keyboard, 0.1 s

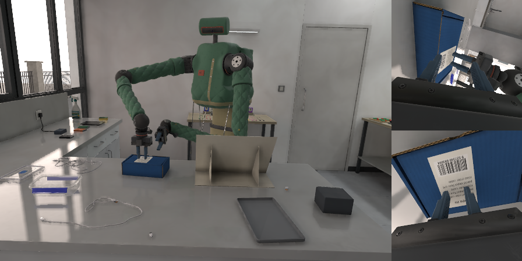R -298 494 1423, 0 100 0, 99 0 -15, 30. L -222 450 1540, -15 37 -92, -6 -93 -36, 60. Base. Camera 590, 1 23 97, 100 -2 0

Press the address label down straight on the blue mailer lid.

R> d1 f4 w4 L> d18 r13 w5 i1
